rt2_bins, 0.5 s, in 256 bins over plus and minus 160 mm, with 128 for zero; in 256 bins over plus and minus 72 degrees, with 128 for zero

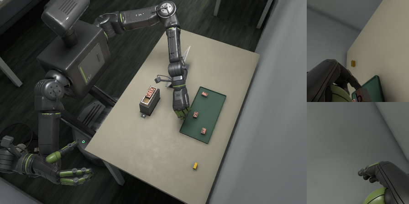R 390 -413 368, 52 82 -24, 85 -49 17, 96, tips 15 -12 123, 21 106 124, 4 106 125, -13 107 122, -28 104 102. L 571 22 71, 44 -3 -90, -24 96 -15, 13, tips 15 -27 124, 15 -65 126, 7 -44 66, -9 -40 59, -21 -40 53. Base. Camera 715 -511 1079, -26 45 -85, 89 46 -3

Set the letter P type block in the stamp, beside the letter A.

0 128 128 128 128 128 128 0 128 128 128 128 128 128 128 128 128 128 128 128 128 128 128 75 124 159 140 110 77 255 128 128 128 128 128 128 128 128 126 127 127 126 127 127 126 128 128 128
